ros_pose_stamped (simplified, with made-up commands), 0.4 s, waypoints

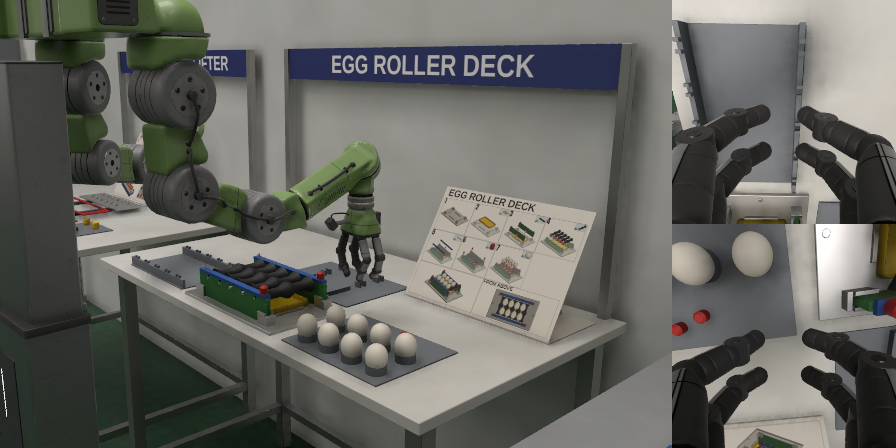R 547 -186 965, 0 1 -100, 15 99 1, 30, tips 18 -23 146, 18 23 146, -18 23 147, -18 -23 146. L 517 473 989, 0 0 -100, 100 -5 0, 22, tips 18 18 147, 18 -19 147, -18 -19 147, -18 19 146. Base. Camera -535 -1260 1434, 67 71 -23, 73 -68 0
right_pose: {position: {x: 0.5469, y: -0.1861, z: 0.9651}, orientation: {x: -0.073, y: -0.997, z: -0.003, w: 0.000}}
right_gripper: {position: 0.0303}
right_thumb: {thumb_x: 0.0184, thumb_y: -0.0231, thumb_z: 0.1464}
right_index: {index_x: 0.0184, index_y: 0.0232, index_z: 0.1465}
right_middle: {middle_x: -0.0184, middle_y: 0.0229, middle_z: 0.1465}
right_ring: {ring_x: -0.0184, ring_y: -0.0232, ring_z: 0.1464}
left_pose: {position: {x: 0.5173, y: 0.4731, z: 0.9887}, orientation: {x: -0.724, y: -0.690, z: 0.001, w: 0.001}}
left_gripper: {position: 0.0218}
left_thumb: {thumb_x: 0.0180, thumb_y: 0.0184, thumb_z: 0.1466}
left_index: {index_x: 0.0184, index_y: -0.0194, index_z: 0.1468}
left_middle: {middle_x: -0.0184, middle_y: -0.0186, middle_z: 0.1467}
left_ring: {ring_x: -0.0184, ring_y: 0.0187, ring_z: 0.1465}
base: {forward: 0.0000, left: 0.0000, turn_left: 0.000}

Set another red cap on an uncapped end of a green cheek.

right_pose: {position: {x: 0.5471, y: -0.3416, z: 0.9211}, orientation: {x: -0.147, y: -0.989, z: -0.001, w: 0.002}}
right_gripper: {position: 0.0299}
right_thumb: {thumb_x: 0.0184, thumb_y: -0.0224, thumb_z: 0.1464}
right_index: {index_x: 0.0184, index_y: 0.0230, index_z: 0.1464}
right_middle: {middle_x: -0.0184, middle_y: 0.0232, middle_z: 0.1466}
right_ring: {ring_x: -0.0184, ring_y: -0.0226, ring_z: 0.1462}
left_pose: {position: {x: 0.5173, y: 0.4732, z: 0.9887}, orientation: {x: -0.724, y: -0.690, z: 0.000, w: 0.002}}
left_gripper: {position: 0.0216}
left_thumb: {thumb_x: 0.0181, thumb_y: 0.0187, thumb_z: 0.1467}
left_index: {index_x: 0.0184, index_y: -0.0194, index_z: 0.1467}
left_middle: {middle_x: -0.0184, middle_y: -0.0185, middle_z: 0.1467}
left_ring: {ring_x: -0.0184, ring_y: 0.0184, ring_z: 0.1464}
base: {forward: 0.0002, left: 0.0002, turn_left: 0.000}
